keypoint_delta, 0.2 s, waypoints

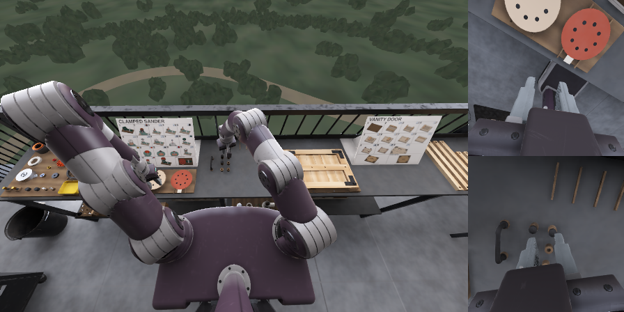R -46 775 528, -6 98 17, 94 -1 35, 27. L -366 680 276, 0 100 -1, 93 0 36, 34. Base. Camera 870, 0 85 53, 100 0 0

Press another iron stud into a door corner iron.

R474500507497500498496501501 L500500500 B500500500
